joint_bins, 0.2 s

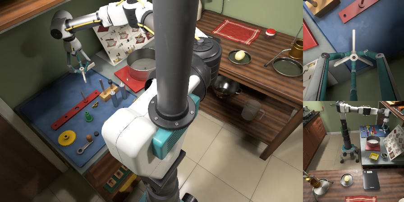R joints 87 29 -100 68 91 -78 10, 710 -222 923, 0 0 -100, 88 48 0, 18, tips 0 -14 198, 13 8 199, -14 9 198. Torso joints 430. Base. Camera -143 191 1677, 42 -47 -78, -79 -61 -5

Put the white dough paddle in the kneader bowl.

137 154 128 161 127 123 135 4 128 129 128 127 127 127 129 127 127 127 128 128 128
